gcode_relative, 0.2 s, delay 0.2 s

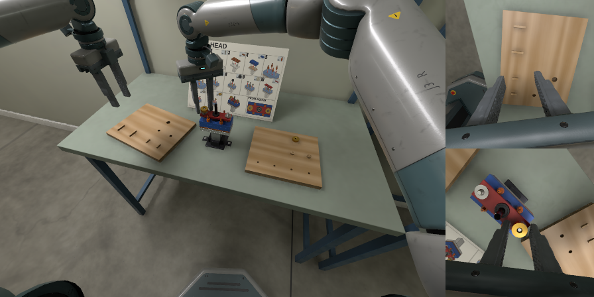R 656 88 1012, 0 0 -100, -39 92 0, 35. L 656 373 1046, 0 0 -100, 97 -24 0, 52. Base. Head 2 49. Camera 135 5 1400, 65 2 -76, 3 -100 0

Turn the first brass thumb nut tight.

T1 G91 G1 X-0.3 Y0.3 Z0.5 A0.0 B0.1 C23.6 S34.9
